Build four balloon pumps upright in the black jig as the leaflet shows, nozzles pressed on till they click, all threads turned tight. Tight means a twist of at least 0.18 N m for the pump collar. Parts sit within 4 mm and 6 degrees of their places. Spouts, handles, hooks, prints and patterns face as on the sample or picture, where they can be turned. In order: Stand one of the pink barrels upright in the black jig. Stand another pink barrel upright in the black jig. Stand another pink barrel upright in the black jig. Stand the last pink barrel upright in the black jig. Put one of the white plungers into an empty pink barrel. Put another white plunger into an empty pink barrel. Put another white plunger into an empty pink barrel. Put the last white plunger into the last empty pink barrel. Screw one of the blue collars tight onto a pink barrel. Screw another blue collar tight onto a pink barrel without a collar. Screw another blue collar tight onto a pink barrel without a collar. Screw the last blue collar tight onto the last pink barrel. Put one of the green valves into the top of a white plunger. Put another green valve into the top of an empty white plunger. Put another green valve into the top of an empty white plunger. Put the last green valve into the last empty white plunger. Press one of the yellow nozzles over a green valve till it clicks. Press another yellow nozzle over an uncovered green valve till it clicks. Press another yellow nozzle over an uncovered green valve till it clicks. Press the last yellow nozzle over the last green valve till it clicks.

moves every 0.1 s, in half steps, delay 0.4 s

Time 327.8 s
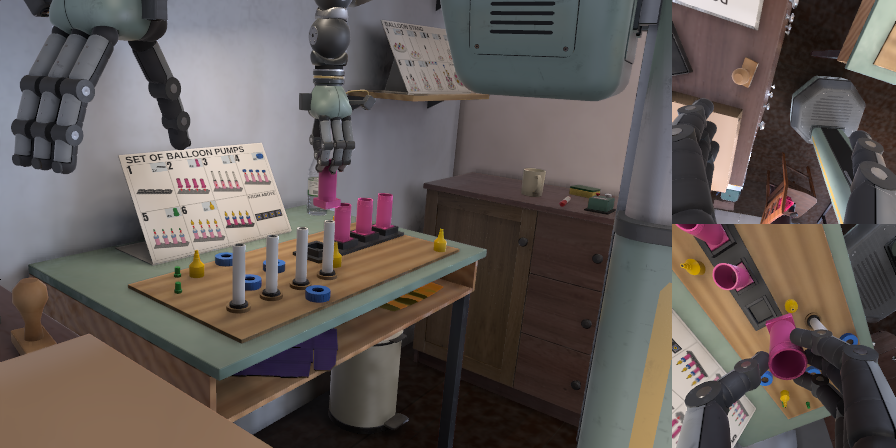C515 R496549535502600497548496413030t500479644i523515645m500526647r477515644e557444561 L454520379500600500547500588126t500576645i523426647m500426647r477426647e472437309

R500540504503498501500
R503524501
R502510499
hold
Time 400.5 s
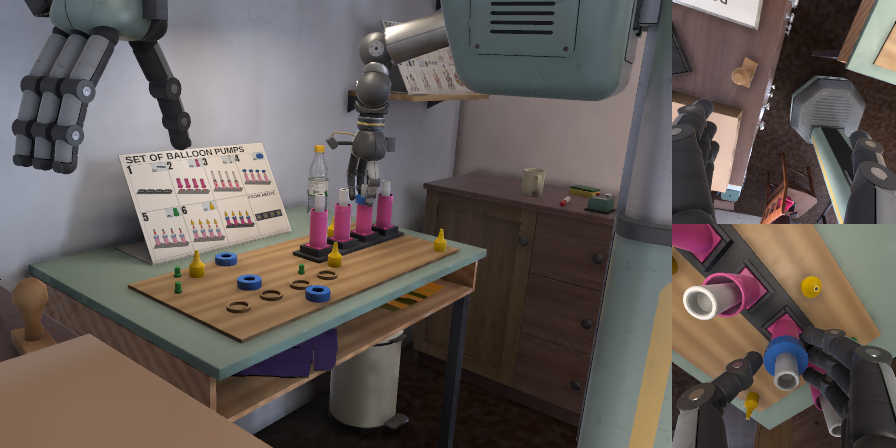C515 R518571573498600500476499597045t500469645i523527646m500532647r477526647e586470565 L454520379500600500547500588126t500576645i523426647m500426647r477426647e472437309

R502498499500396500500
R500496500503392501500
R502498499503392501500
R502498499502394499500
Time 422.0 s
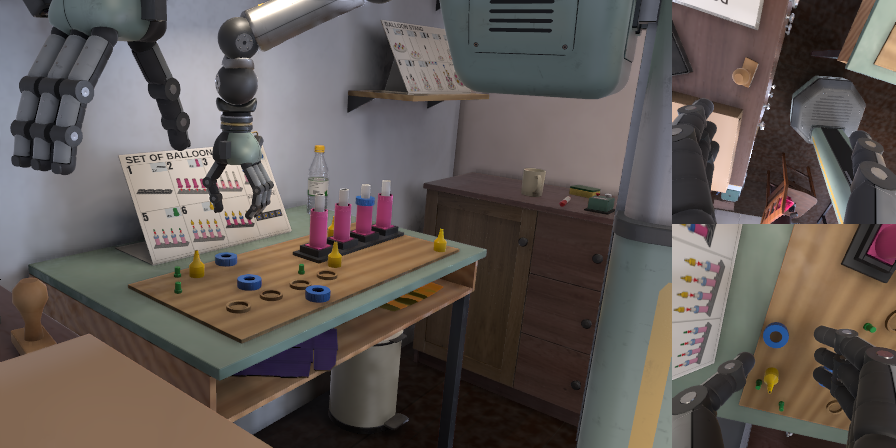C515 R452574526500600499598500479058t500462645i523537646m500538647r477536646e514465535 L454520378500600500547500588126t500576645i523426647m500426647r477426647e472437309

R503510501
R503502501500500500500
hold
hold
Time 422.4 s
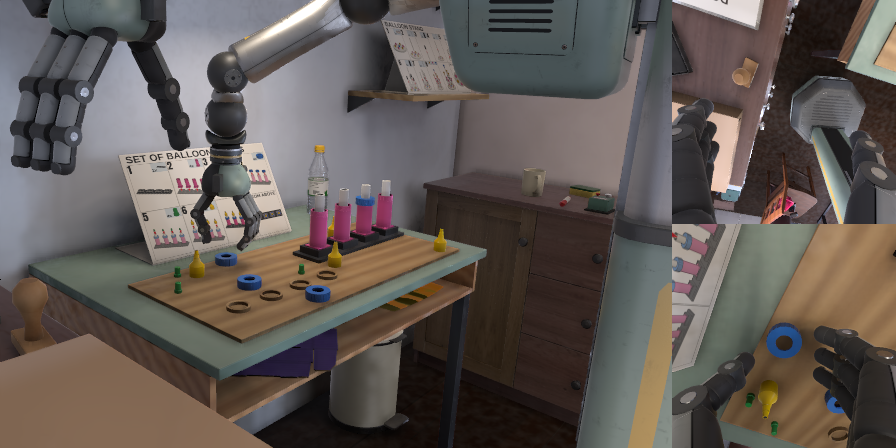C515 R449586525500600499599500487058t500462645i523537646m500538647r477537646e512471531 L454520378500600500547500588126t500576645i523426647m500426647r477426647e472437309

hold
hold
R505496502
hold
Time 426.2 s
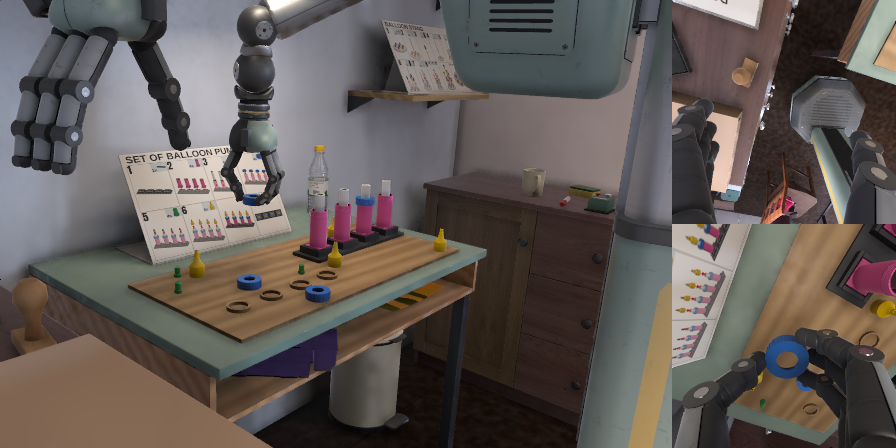C515 R465561534499600500599501485036t500475645i523519645m500529647r477520645e531451550 L454520378500600500547500588126t500576645i523426647m500426647r477426647e472437309

R588476552499504498500
R587488550500504500500e585496523
R584502548500504500500e578502517
R567522536e557516512
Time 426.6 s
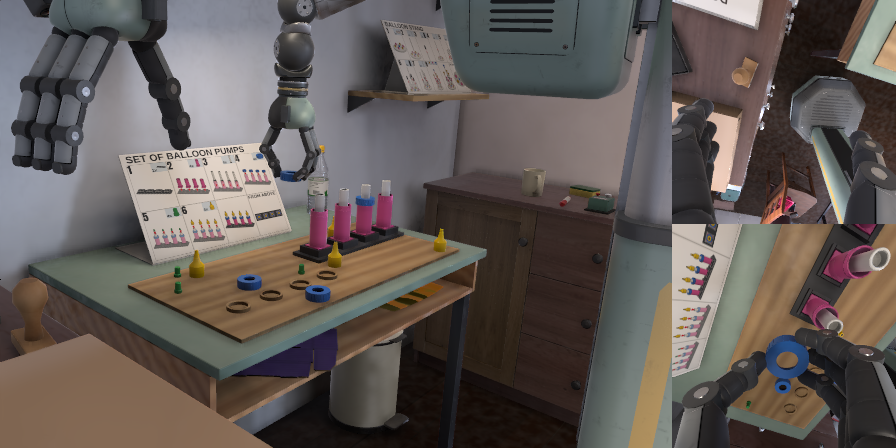C515 R483552545499600500598501482036t500475645i523519645m500529647r477520645e551447560 L454520379500600500547500588126t500576645i523426647m500426647r477426647e472437309

R546538524e533534508
R524538513e516532505
R509526505
R503512501502502499500
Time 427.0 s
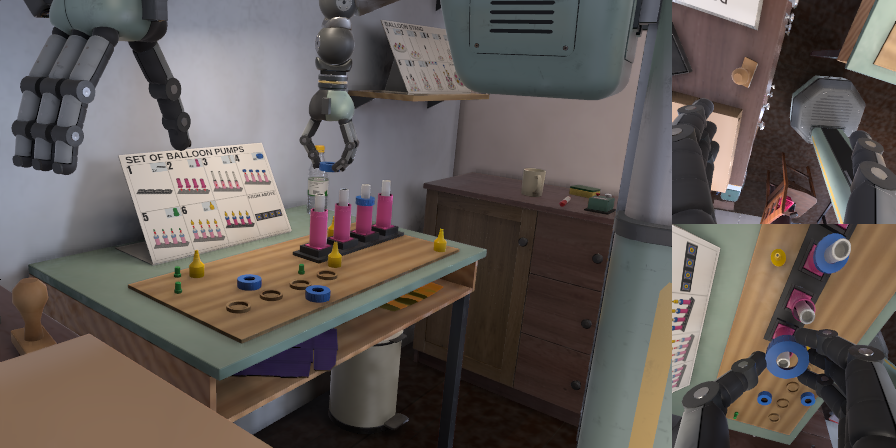C515 R499550555499600500598501479036t500475645i523519645m500529647r477520645e566446564 L454520379500600500547500588126t500576645i523426647m500426647r477426647e472437309

hold
hold
hold
R502500499
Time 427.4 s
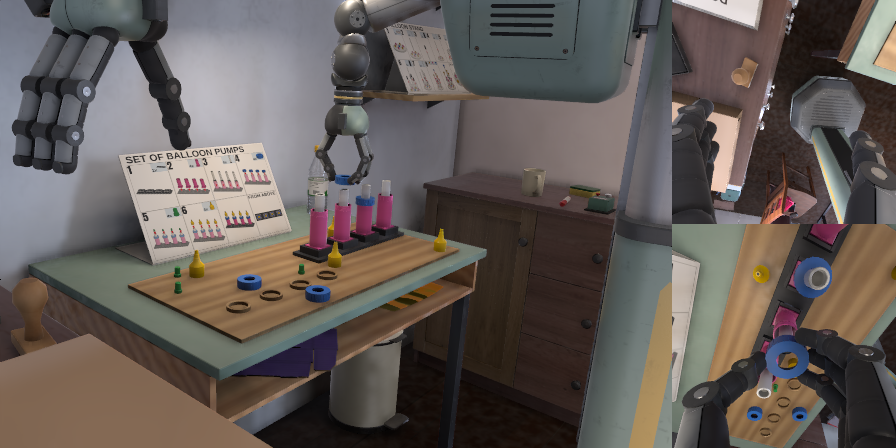C515 R505558559500600500598500479036t500475645i523519645m500529647r477520645e571452565 L454520379500600500547500588126t500576645i523426647m500426647r477426647e472437309

hold
R501500497
R498500496
hold
hold
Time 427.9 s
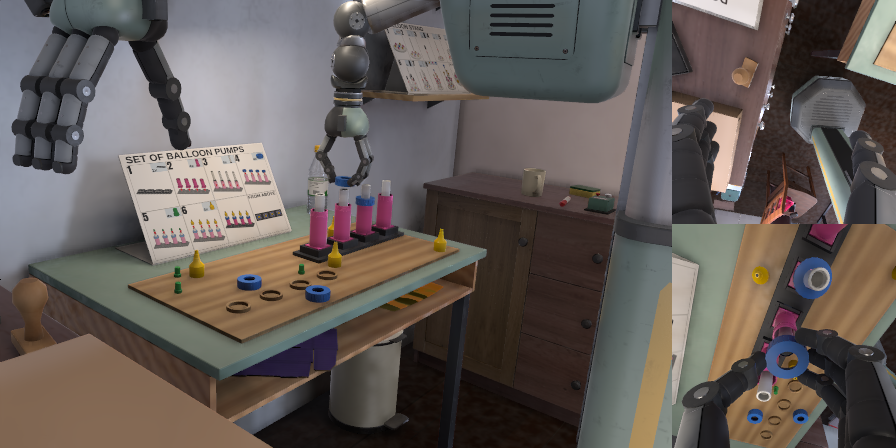C515 R505558559500600500598500478036t500475645i523519645m500529647r477520645e571452565 L454520379500600500547500588126t500576645i523426647m500426647r477426647e472437309

hold
R504506500
R504512500
R504516498
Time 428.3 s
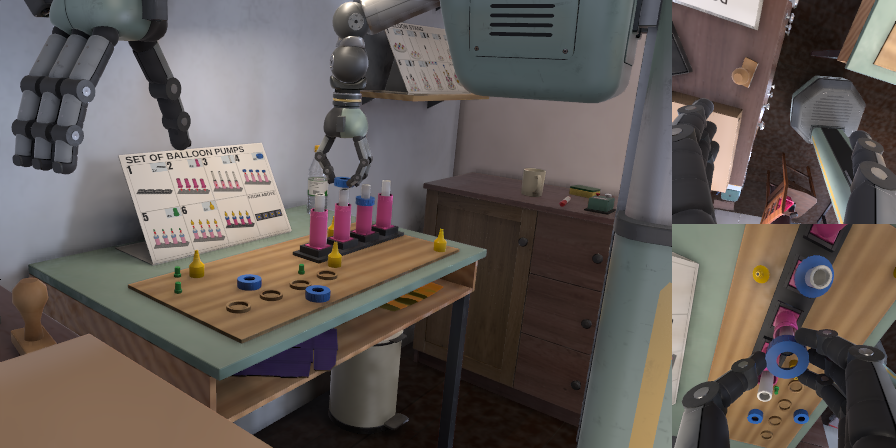C515 R505558559500600500598500478036t500475645i523519645m500529647r477520645e570452565 L454520379500600500547500588126t500576645i523426647m500426647r477426647e472437309

R502516499
R502520499
R502524499e494520501
R502528499e496528502
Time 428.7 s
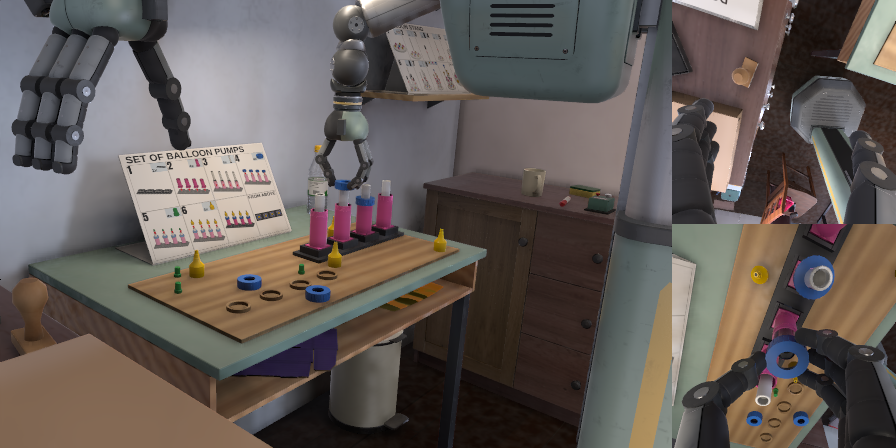C515 R505561559500600500598500478036t500475645i523519645m500529647r477520645e570453565 L454520379500600500547500588126t500576645i523426647m500426647r477426647e472437309

R502528499
R502522499
R500514500
R502506499
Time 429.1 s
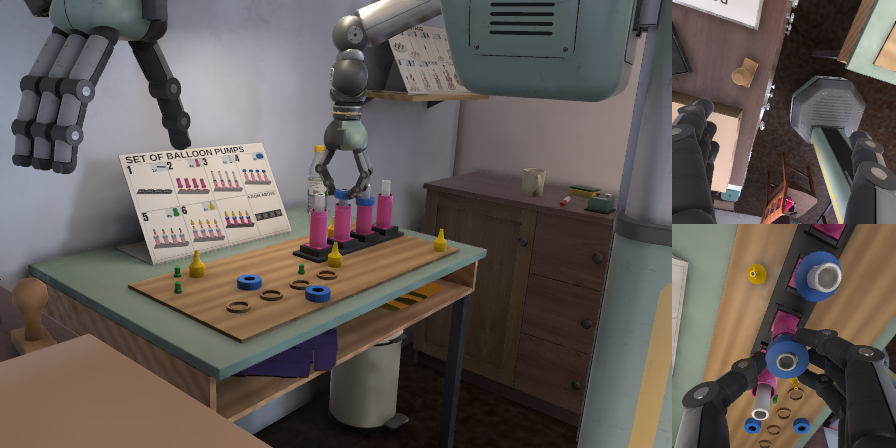C515 R505566559500600500598500478036t500475645i523519645m500529647r477520645e569457565 L454520379500600500547500588126t500576645i523426647m500426647r477426647e472437310

hold
hold
R504504498498526501500
R504504498498554501500
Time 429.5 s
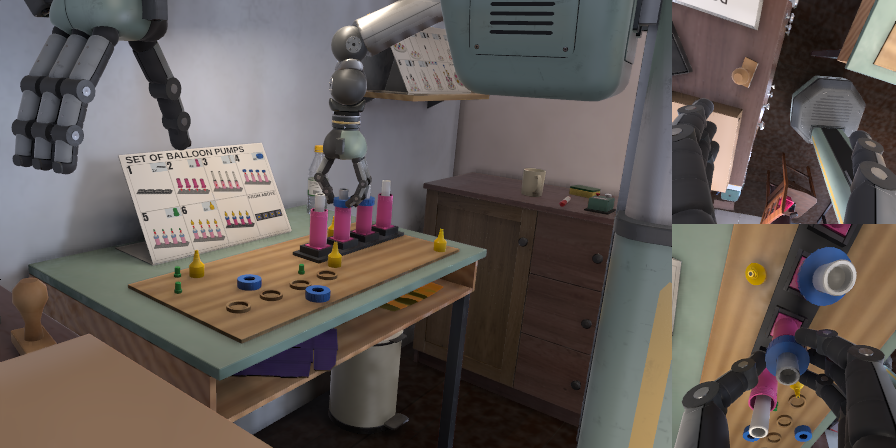C515 R505569559500600500598500478036t500475645i523519645m500529647r477519645e568459565 L454520379500600500547500588126t500576645i523426647m500426647r477426647e472437310

R506504499501578502500
R506504499501596502500
R505504497500606500500e500508500
R504504498500606500500
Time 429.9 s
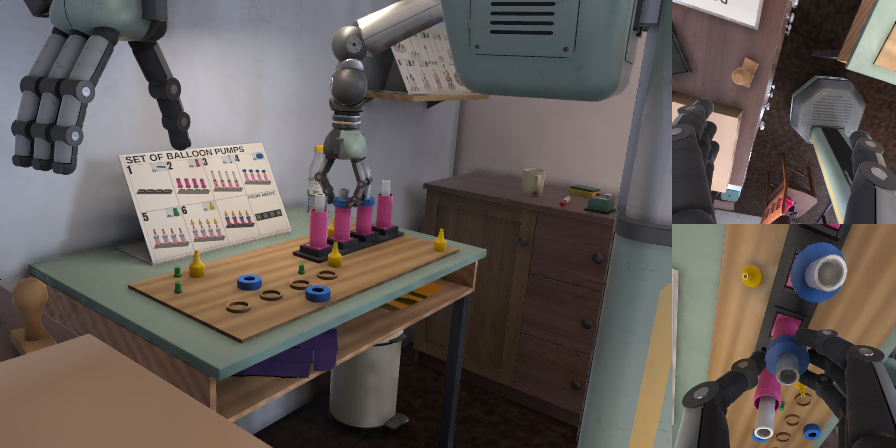C515 R505569559500600500594500465036t500475645i523519645m500529647r477519645e568459565 L454520379500600500547500588126t500576645i523426647m500426647r477426647e472437310

R504504498500606500500
R506504499500606500500
R505504497500604500500
R504504498500606500500e502510499
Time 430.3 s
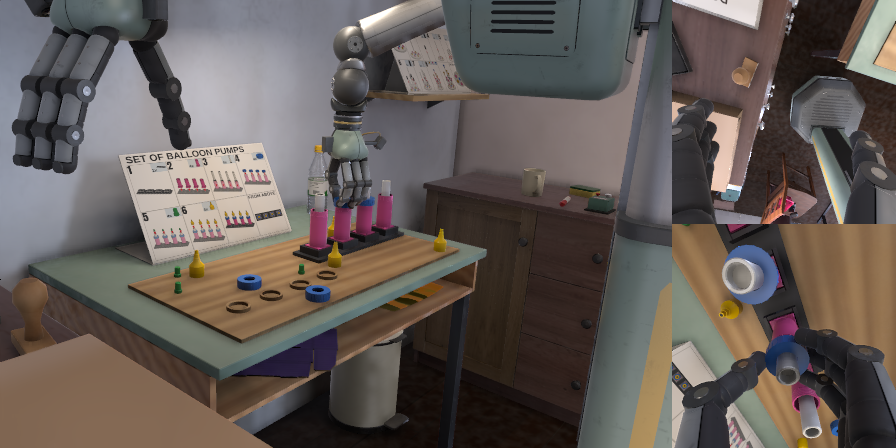C515 R505569559499600501548501413036t500475645i523519645m500529647r477519645e570462565 L454520379500600500547500588126t500576645i523426647m500426647r477426647e472437310

R504504498500606500500
R502506499500606500500
R502504499500604500500e496506500
R502504499501606502500m500485496r500499500
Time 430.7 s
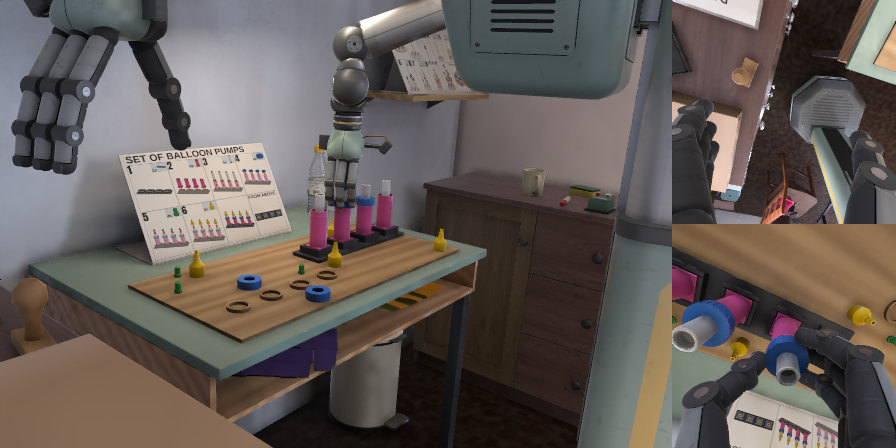C515 R506569559500600501462501407036t500475645i523519645m500529647r477519645e571465565 L454520379500600500547500588126t500576645i523426647m500426647r477426647e472436310

R502504499501606502500
R502504499500606500500
R502504499500606500500
R502504499500604500500e499510498
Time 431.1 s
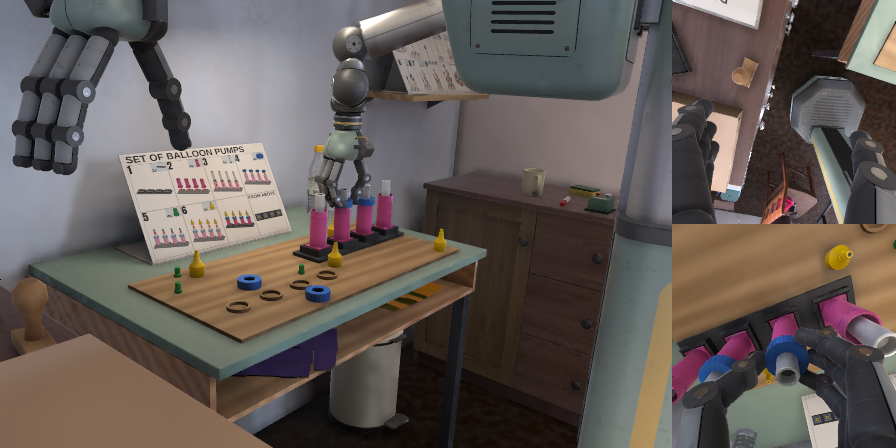C515 R506570559500600501412500453036t500475645i523519645m500529647r477519645e572466565 L454520379500600500547500588126t500576645i523426647m500426647r477426647e472437310

R502504499500606500500
R502504499500604500500t500508498m500489498
R502504499500588500500t500503499m500496499e497508499
R503504501500568500500t500499500i500501500m500501500r500501500
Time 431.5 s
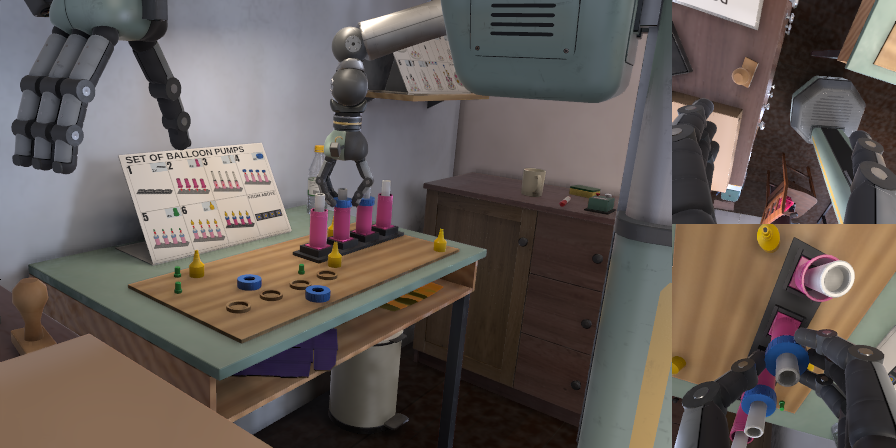C515 R506570559500600501408500538036t500475645i523519645m500529647r477519645e572469565 L454520379500600500547500588126t500576645i523426647m500426647r477426647e472437310

R503504501500540500500
Rt500499500i500502500m500501500r500502500
R503502501t500499500i500502500m500501500r500502500
Rt500497500i500504500m500503500r500504500
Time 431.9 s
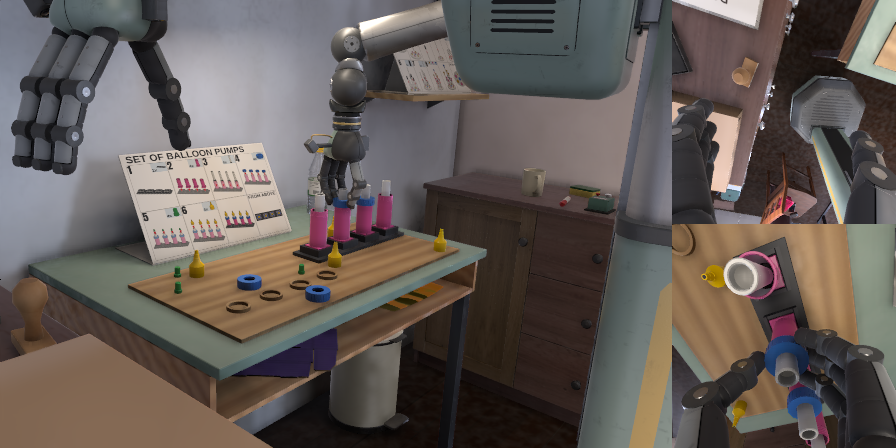C515 R506570558501600500446500584037t500474645i523519645m500529647r477519645e572470565 L454520378500600500547500588126t500576645i523426647m500426647r477426647e472436310

Rt500493500i500509501m500506500r500509501
Rt500492500i500509501m500504500r500509501
R502500499501484502500i500508501m500502500r500507501
R502498499500458500500t500498500m500499500
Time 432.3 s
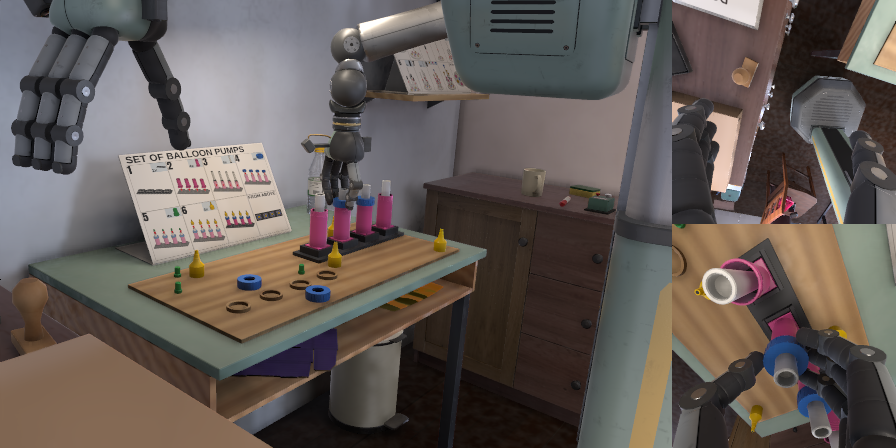C515 R506570559501600500455500590040t500472645i523521645m500531647r477521645e572471565 L454520379500600500547500588126t500576645i523426647m500426647r477426647e472436310

R502498499500430500500m500498500r500502500
R502498499498410501500m500497500e494490501
R503498501498400501500m500498500r500501500
R502498499498396501500
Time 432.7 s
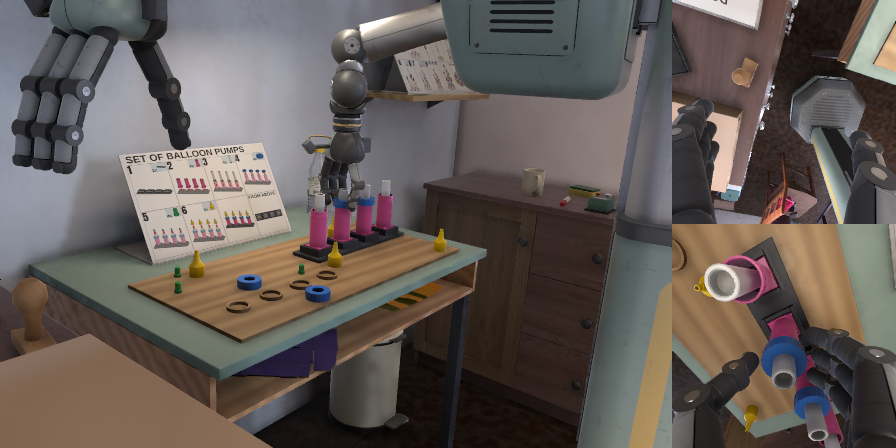C515 R506571559501600500443500582051t500465645i523530646m500535647r477530646e573471565 L454520379500600500547500588126t500576645i523426647m500426647r477426647e472437310

R502498499500394500500e489486501
R502498499500398500500
R500496500498396501500
R502498499497396499500
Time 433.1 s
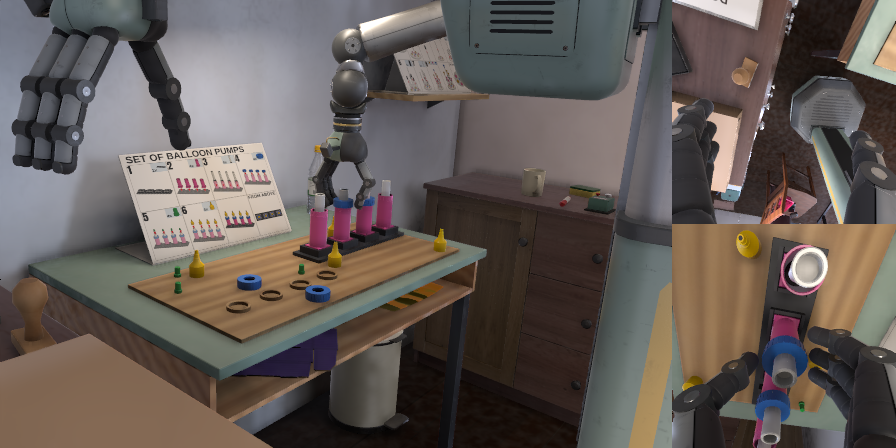C515 R506570559500600500405500532049t500466645i523531646m500532647r477531646e572469565 L454520379500600500547500588126t500576645i523426647m500426647r477426647e472437310

R503500501500396500500
R502500499500396500500
R500498500500396500500e488486499
R500498500500394500500
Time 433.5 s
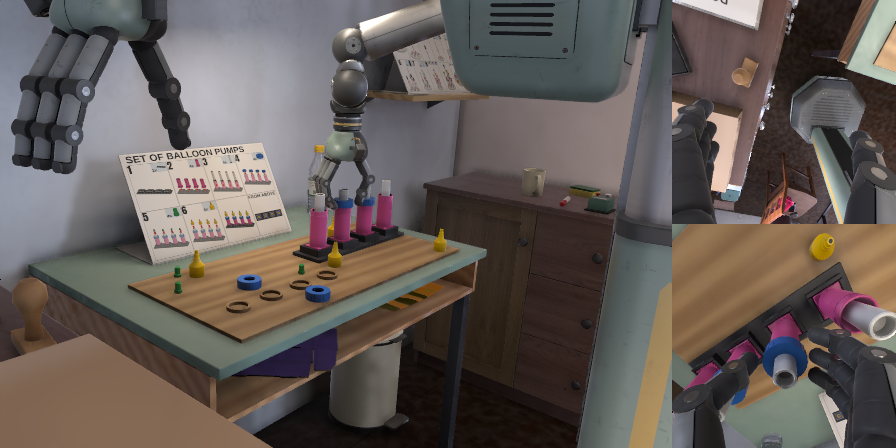C515 R506570559500600499411500454049t500466645i523531646m500532647r477531646e572467565 L454520379500600500547500588126t500576645i523426647m500426647r477426647e472437309

R502498499500396500500
R502500499497396499500
R502498499497396499500
R502498499500396500500e493486499
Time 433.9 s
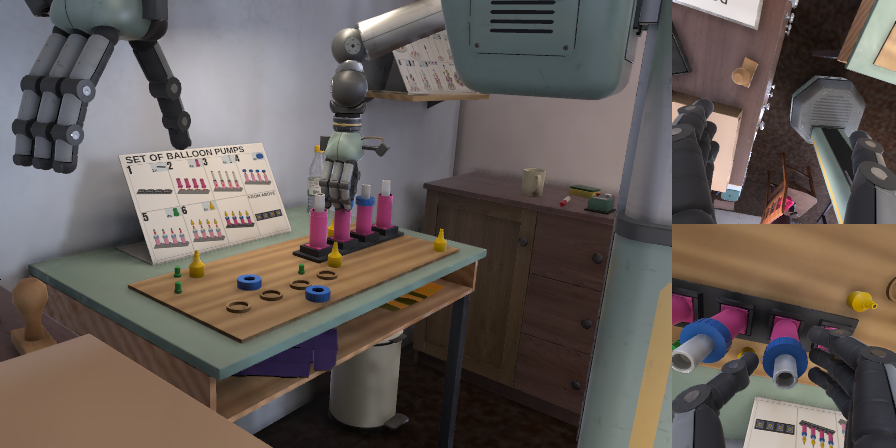C515 R506570559501600500470500405049t500466645i523531646m500532647r477531646e570465565 L454520379500600500547500588126t500576645i523426647m500426647r477426647e472437310

R502498499500396500500
R502498499500394500500
R502498499498394501500e493486499
R502498499498396501500
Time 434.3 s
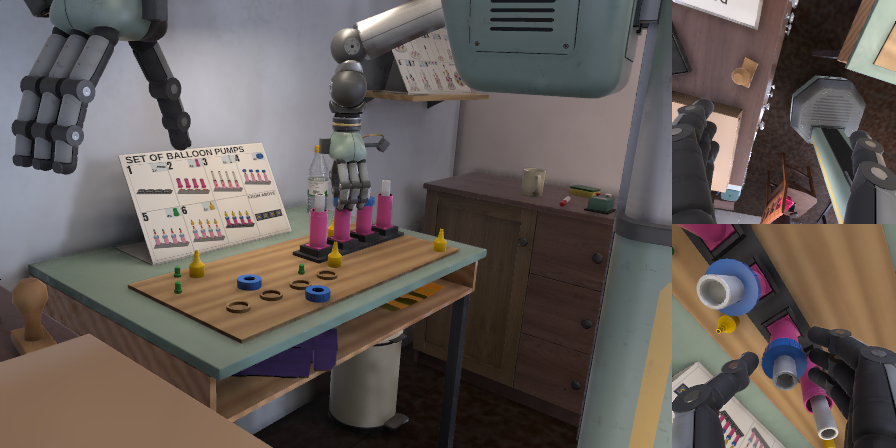C515 R506571559501600500547499412049t500466645i523531646m500532647r477531646e569463565 L454520379500600500547500588126t500576645i523426647m500426647r477426647e472436310

R502498499498396501500e496498500 Le499496503
R502500499499396498500
R502500499500398500500
R502498499498394501500e500504500
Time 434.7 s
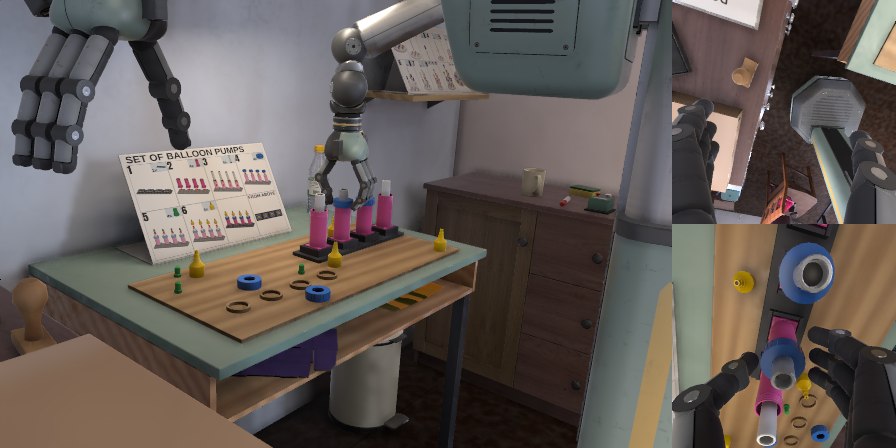C515 R506570559501600500596499472049t500466645i523531646m500532647r477531646e568460565 L454520379500600500547500588126t500576645i523426647m500426647r477426647e472436310

R504498498500394500500
R502498499500394500500
R500498500498406501500t500503500i500497500m500496500r500497500
R502498499498424501500t500505500i500496500m500495500r500496500
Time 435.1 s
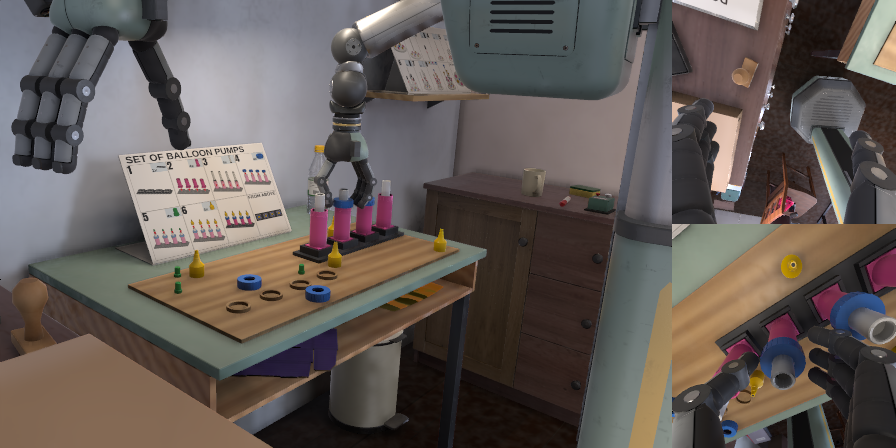C515 R506571559501600500587499549049t500466645i523531646m500532647r477531646e567459565 L454520379500600500547500588126t500576645i523426647m500426647r477426647e472436310

R503498501500452500500m500495500r500496500
R502498499500480500500t500505500i500496500m500496500r500496500
Rt500502500i500500501m500499500r500499500
Rt500507499i500497500m500496499r500497500
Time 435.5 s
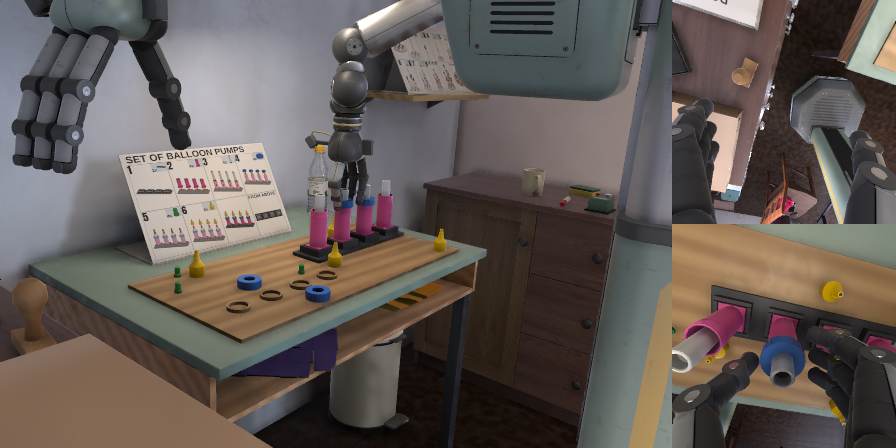C515 R506570559500600500526500597045t500468645i523529646m500530647r477529646e568458565 L454520379500600500547500588126t500576645i523426647m500426647r477426647e472436310

Rt500513496i500494499m500492498r500494499
Rt500516495i500492498m500490497r500493498
Rt500512497i500495499
Ri500497499m500489498r500496499
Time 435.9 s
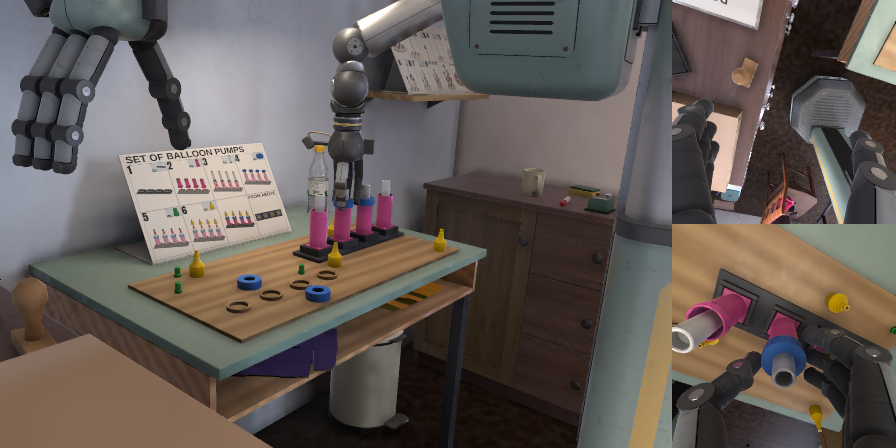C515 R506570559500600500517500599040t500470645i523527647m500528647r477527646e568458565 L454520379500600500547500588126t500576645i523426647m500426647r477426647e472436310

Rt500506499i500499500m500489499r500499501
R500498500500510500500t500503500i500500501m500491499r500502501
R500500500500534500500t500501500i500502501m500492499r500503501
R502500499500560500500t500501500r500503501
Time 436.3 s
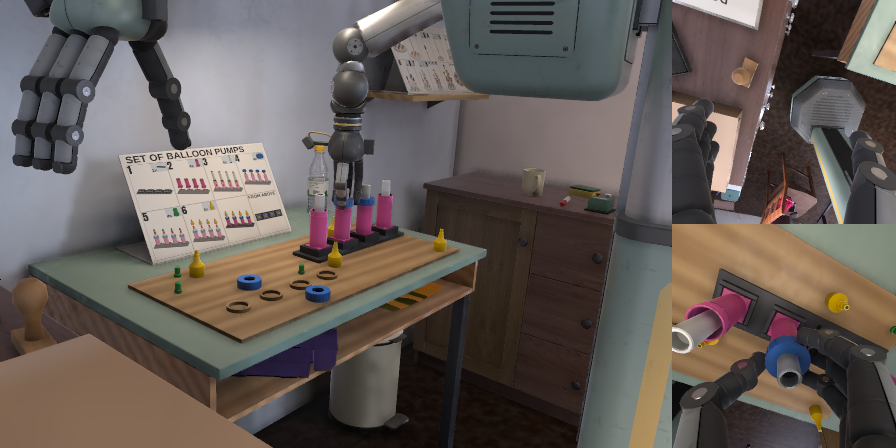C515 R506570559500600500517500599036t500476644i523521645m500530647r477520645e568458565 L454520379500600500547500588126t500576645i523426647m500426647r477426647e472436310

R502500499502584499500t500501500i500502500m500494499r500503501
R501500497502600499500t500501500i500502500
R501500497501604502500t500501500r500502500
R502500499501602502500m500495499e503508501
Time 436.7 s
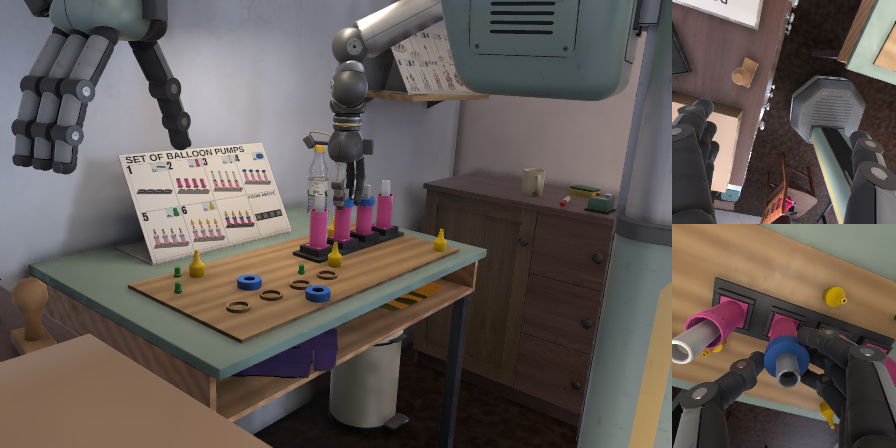C515 R506570559501600500534500594037t500474645i523522646m500529647r477521646e568458565 L454520379500600500547500588126t500576645i523426647m500426647r477426647e472436310

R502500499500604500500t500501500i500501500
R502500499500604500500
R502500499502606499500m500495499
R502500499502606499500t500503499m500495499
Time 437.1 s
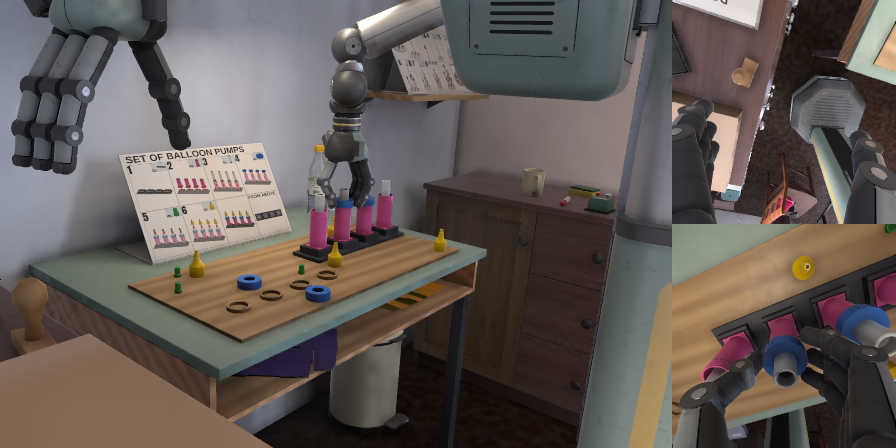C515 R506570559500600500593499537038t500472645i523524646m500528647r477524646e569462565 L454520379500600500547500588126t500576645i523426647m500426647r477426647e472437310

R502500499500604500500i500499500r500499500e502506499
R503500501501606502500t500504499 Le496500502
R502500499503604501500t500505499m500495499
R502498499500604500500
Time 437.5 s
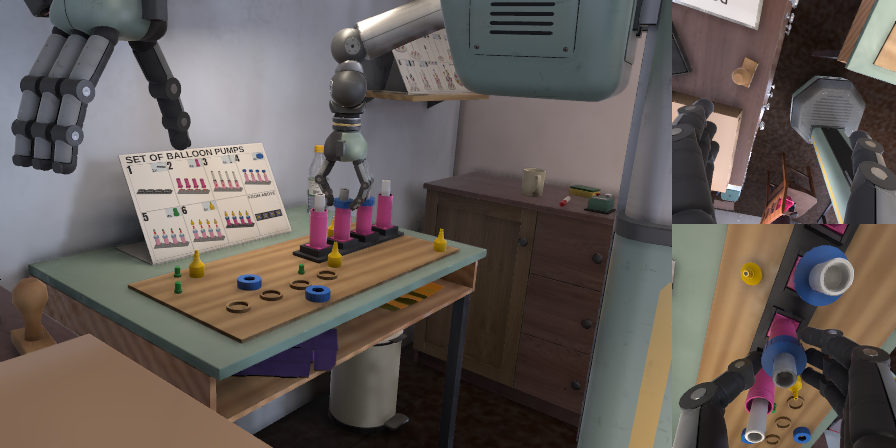C515 R506570558501600500595499469038t500471645i523524646m500527647r477524646e570464565 L454520379500600500547500588126t500576645i523426647m500426647r477426647e472437310

R502498499500604500500e502508499
R502500499500602500500t500504499
R501500497500606500500t500503499
R502500499500606500500m500496499e500506500
